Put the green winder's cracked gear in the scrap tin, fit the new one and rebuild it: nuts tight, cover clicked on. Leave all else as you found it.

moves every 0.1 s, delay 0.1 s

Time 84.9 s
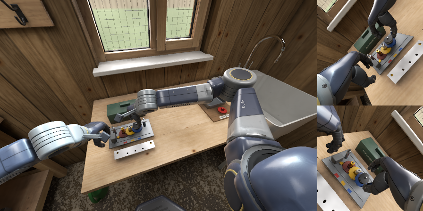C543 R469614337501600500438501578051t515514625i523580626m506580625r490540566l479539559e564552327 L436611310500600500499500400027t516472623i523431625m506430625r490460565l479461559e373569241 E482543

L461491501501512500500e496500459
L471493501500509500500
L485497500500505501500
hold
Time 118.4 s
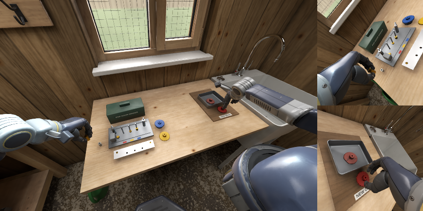C543 R603620375500600500555500584030t515524624i524570625m507569625r490541564l478539558e616559278 L420607311500600500482500402005t515465624i524444625m506446625r490458557l478459551e370570222 E482543

R500499499
Rr500500501
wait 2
R500507499
R500513499
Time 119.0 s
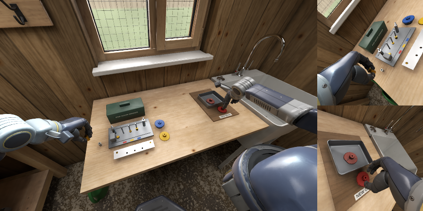C543 R603620375500600500555500584030t515524624i524570625m507569625r490541566l479539559e616559278 L420607311500600500482500402005t515465624i524444625m506446625r490458557l478459551e370569222 E482543

R500513499
R500509499t500503500i500496500m500495500
R500504499t500511500i500488500m500488500 Lt503493498
R500501498
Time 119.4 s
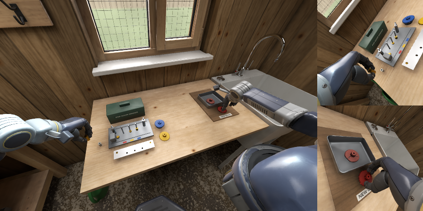C543 R603625375500600500555500584029t515525624i524569625m507568625r490541566l479539559e616562278 L420607311500600500482500402005t515465624i524444625m506446625r490458557l478459551e370569222 E482543

Rt500509500i500495500m500494500
Rt500501500i500496500m500497500
Rt501503499i499497499m500498499r500500499
Rt501508497i499494498m499495497r500500497l500500498
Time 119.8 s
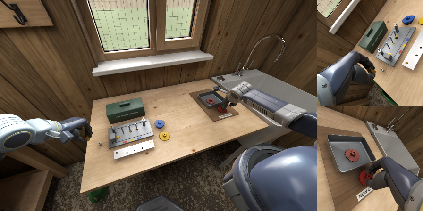C543 R604626375500600500555500584011t515533625i524560626m507559626r490541566l479539559e616562278 L420607311500600500482500402005t516465624i524444625m506446625r490458557l478459551e370569222 E482543

R497499499t502513495i499493497m499494496
R486497496500497500500m499495498r500500497l501500497
R473495491500494500500t502513496i498492497m500495498r500500497e500495501
R462492488501491499500t501512497m500495499l501501498e500492500 Lt501493498
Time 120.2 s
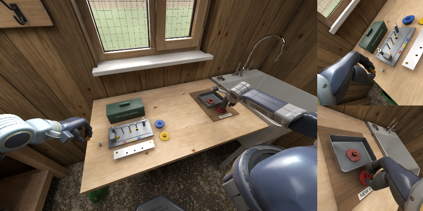C543 R601626374500600500553500585008t515535623i524559625m506556624r490541563l479539557e616562278 L420607311500600500482500402005t516465624i524444625m506446625r490458557l478459551e370569222 E482543

R453490486500489500500r500500497l500500498e500493501
R450490485500488500500i498491497l500500498e498494505
R450491485500488500500e497494508
R450491485500488500500m500496498r500501497l500501498e496496511
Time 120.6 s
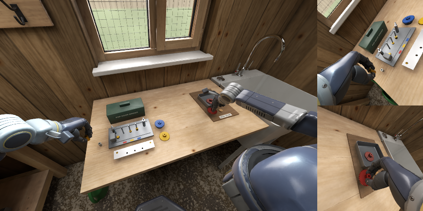C543 R581622369500600500539500592008t515535624i524559625m506555625r490540560l479540554e616559279 L420607311500600500482500402005t516465624i524444625m506446625r490458557l478459551e370569222 E482543

R450490485500488500500e494495515
R450491484499488501500e493495516
R450491485499488501500t501512496r499501498l500501498e490495520
R449491485500488500500e489498523
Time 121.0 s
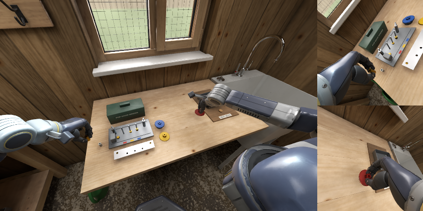C543 R559618362500600500521500598008t515534624i524559625m506555625r490541557l479541553e613557285 L420607311500600500482500402005t516465624i524444625m506446625r490458557l478459551e370569222 E482543

R450490485500488500500e487497525
R451491485500488501500e484497526
R451491485500488500500e481495528
R450491485500489500500e476495531
